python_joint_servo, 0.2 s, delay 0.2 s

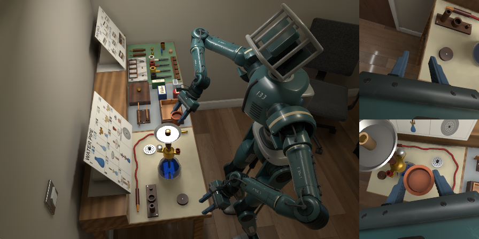R joints 98 45 -103 131 51 -66 -105, 445 -89 277, 59 24 -77, 38 -93 0, 57. L joints 68 82 -109 135 12 -55 -93, 382 313 134, 64 3 -77, 5 -100 0, 44. Torso joints 482. Base. Camera 563 926 1291, -9 -70 -71, -99 13 0
right.servo_j([1.712, 0.782, -1.794, 2.293, 0.897, -1.159, -1.828])
right.gripper.move(0.057)
left.servo_j([1.195, 1.431, -1.898, 2.364, 0.217, -0.961, -1.619])
left.gripper.move(0.044)
torso.move(0.482)
base.move(0.000, 0.000, 0.000)

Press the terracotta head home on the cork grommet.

right.servo_j([1.876, 0.684, -1.656, 2.249, 1.187, -1.211, -1.928])
right.gripper.move(0.047)
left.servo_j([1.194, 1.431, -1.899, 2.363, 0.215, -0.960, -1.617])
